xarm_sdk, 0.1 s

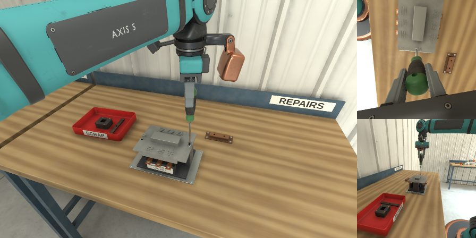R 562 -166 265, 1 0 -100, 94 35 1, 31. Base. Camera 146 -290 515, 76 28 -59, 34 -94 -2
arm.set_servo_cartesian([562.4, -165.9, 265.2, 179.5, 0.0, 110.4])
arm.set_gripper_position(239)
base.move(0.0, 0.0, 0.0)

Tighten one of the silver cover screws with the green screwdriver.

arm.set_servo_cartesian([565.2, -165.0, 263.1, 180.3, -0.1, 77.4])
arm.set_gripper_position(0)
base.move(-0.2, 0.2, 0.0)
